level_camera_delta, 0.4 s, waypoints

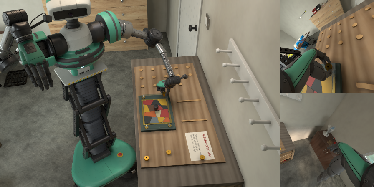R -374 628 822, 0 100 0, 54 0 -84, 96, tips 15 -12 123, 21 106 124, 4 106 125, -13 107 122, -28 104 102. L 118 1258 1427, -2 100 4, 50 5 -86, 20, tips 15 -29 124, 24 -63 126, 6 -64 125, -9 -40 58, -21 -40 53. Base. Camera 1319, -2 66 75, 100 4 0

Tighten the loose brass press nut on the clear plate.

R500501500500500500500 L500500501500488500499t500501500i500499500m500499500r500500500l500500500 B500500500
